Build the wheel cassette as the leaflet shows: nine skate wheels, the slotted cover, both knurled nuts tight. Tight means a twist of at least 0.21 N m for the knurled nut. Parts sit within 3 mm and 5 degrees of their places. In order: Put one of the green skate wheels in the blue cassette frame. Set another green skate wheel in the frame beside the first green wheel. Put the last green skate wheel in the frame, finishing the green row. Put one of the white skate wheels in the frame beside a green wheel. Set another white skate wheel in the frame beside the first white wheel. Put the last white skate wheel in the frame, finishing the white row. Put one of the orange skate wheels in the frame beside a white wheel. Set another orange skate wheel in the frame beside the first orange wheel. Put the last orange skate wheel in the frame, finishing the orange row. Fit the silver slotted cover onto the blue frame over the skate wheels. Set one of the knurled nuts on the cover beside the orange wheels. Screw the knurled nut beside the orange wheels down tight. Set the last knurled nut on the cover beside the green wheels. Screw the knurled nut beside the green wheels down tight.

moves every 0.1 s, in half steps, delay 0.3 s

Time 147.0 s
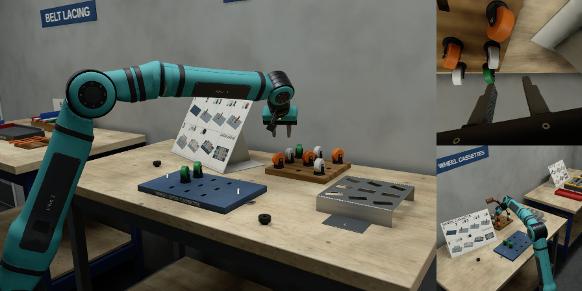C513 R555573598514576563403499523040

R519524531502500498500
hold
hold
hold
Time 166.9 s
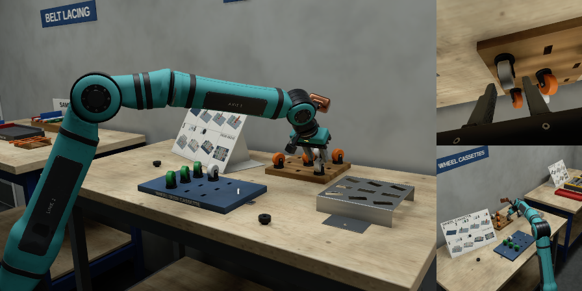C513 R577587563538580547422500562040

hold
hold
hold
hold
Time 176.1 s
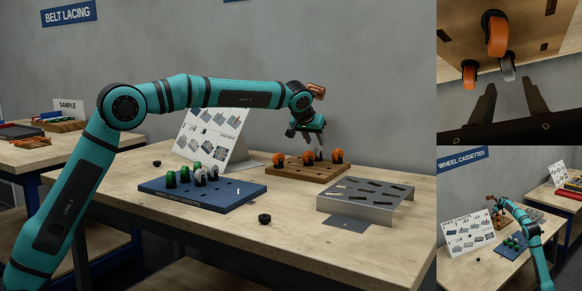C513 R583581599540577550422500563040

R511520515
R503508507499500498500
hold
R497496499499500498460
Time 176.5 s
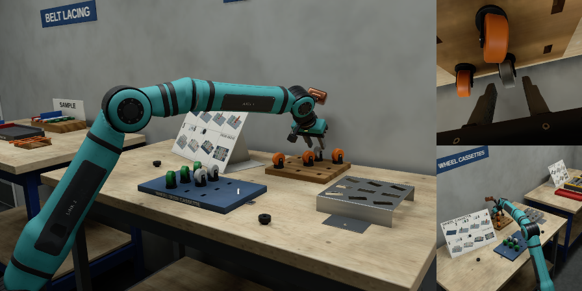C513 R586586602539577550422499562040

hold
hold
hold
hold
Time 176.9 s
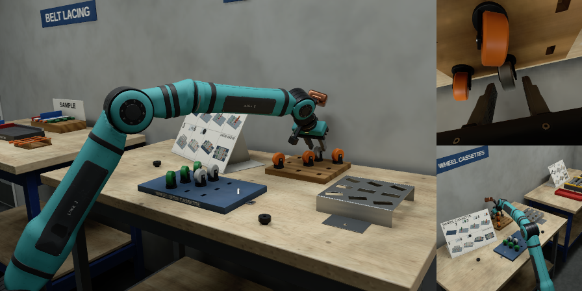C513 R586587603540577550422500562032

hold
R498472501
R496446500
R490408496
R478392488
R451400471
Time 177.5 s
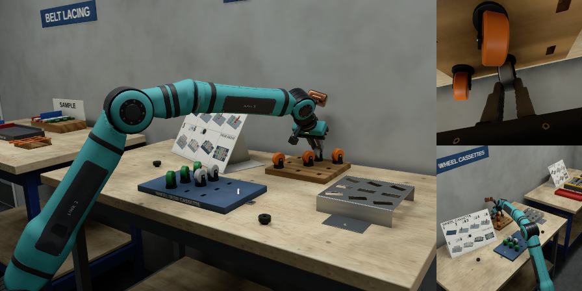C513 R586587603540577550422500562017

R422424452
R396454437
R385478431
R384494429
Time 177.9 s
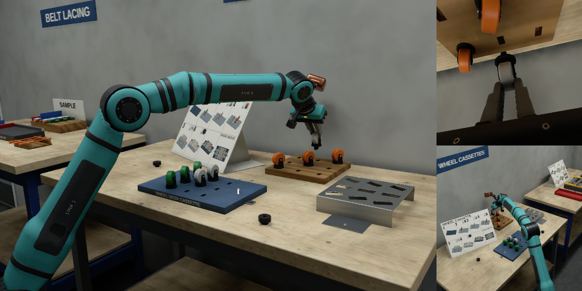C513 R583571602540577550422500562017

R382500430
R382498430
R382498430
R382496430
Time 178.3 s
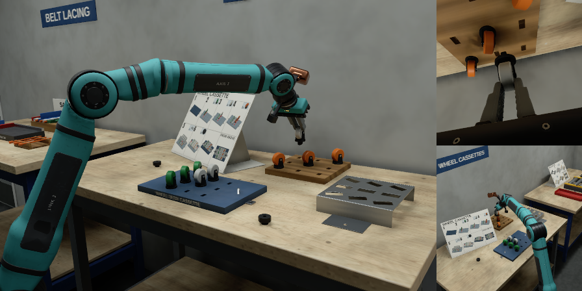C513 R565566591541576551422501562017

R381498428
R381498428
R381498428
R382498430
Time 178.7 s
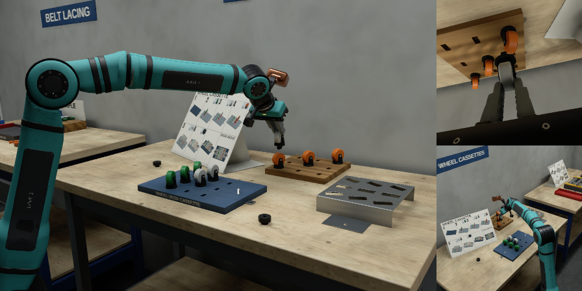C513 R545566579540576551422501562017

R382496430
R384496429
R383498427
R382498430
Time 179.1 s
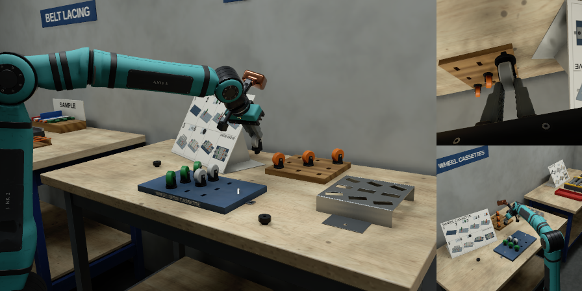C513 R525566566540576551422500562017

R382498430
R382496430
R381498428
R384504429
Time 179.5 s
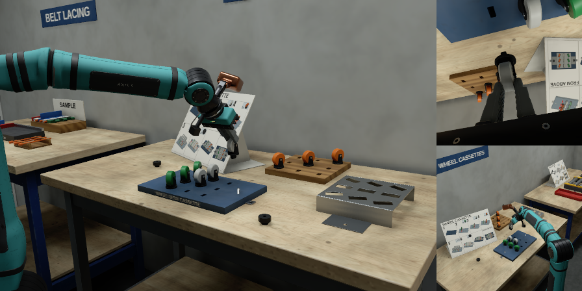C513 R506566554540576551422500562017

R387516432
R408546445
R434572460
R465584478
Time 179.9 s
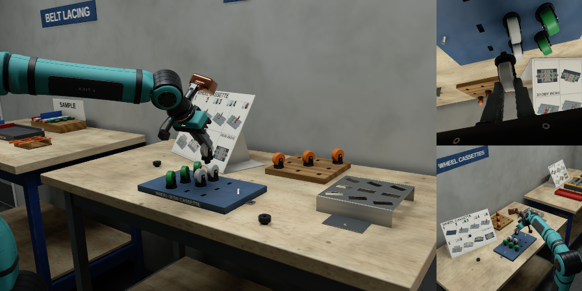C513 R485566542540576551422500562017

R485572489
R494544496
hold
hold
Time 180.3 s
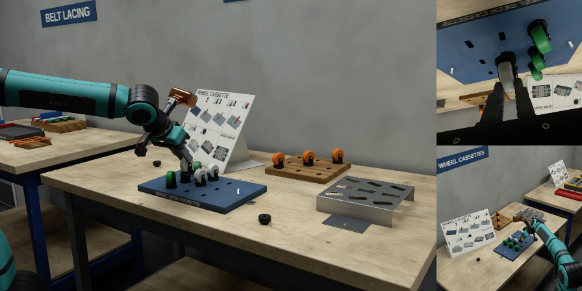C513 R473576534540576550422500562017

hold
hold
R500500500
R498504501
R497508499
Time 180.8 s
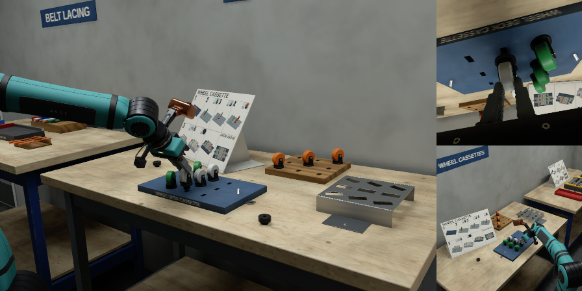C513 R472582534540577550422500562017

R497512499
R499512498
R499512498
R497512499
R497512499
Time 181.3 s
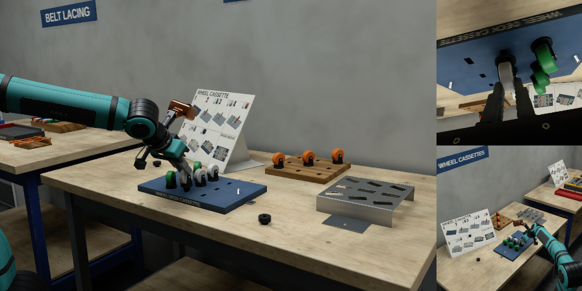C513 R472584534540577550422500562017

R498512501
hold
hold
hold
